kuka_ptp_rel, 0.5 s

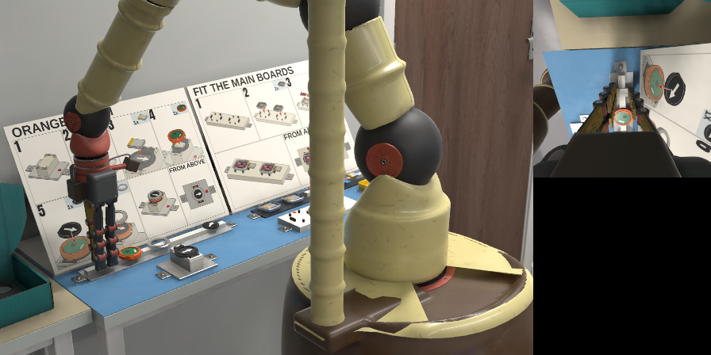R joints -26 25 31 88 0 35 -68, 561 253 35, 1 0 -100, 100 6 1, 24. Torso joints 250. Camera -753 829 721, 75 -56 -36, -60 -80 -2

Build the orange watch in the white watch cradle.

PTP_REL {A1 1.50, A2 -5.15, A3 0.26, A4 4.26, A5 0.17, A6 0.71, A7 13.71}
GRIP(21.1)
